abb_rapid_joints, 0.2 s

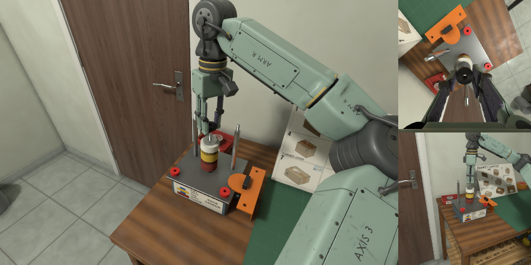R joints 29 110 -64 93 -66 113 -157, 656 166 262, 0 0 -100, -77 64 0, 33. Torso joints 617. Base. Head 22 35. Camera 238 33 543, 76 30 -58, 37 -93 0
MoveAbsJ [29.5,109.9,-63.9,93.3,-66.5,113.2,-157.0], vmax, fine, tool0;
g_MoveTo 32.5;
Set_torso [617.2];
Set_base [0.0,0.0,0.0];
Set_head [21.7,35.4];

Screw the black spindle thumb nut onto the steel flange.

MoveAbsJ [29.4,108.2,-64.2,94.1,-68.0,113.0,-161.9], vmax, fine, tool0;
g_MoveTo 29.7;
Set_head [21.6,35.4];
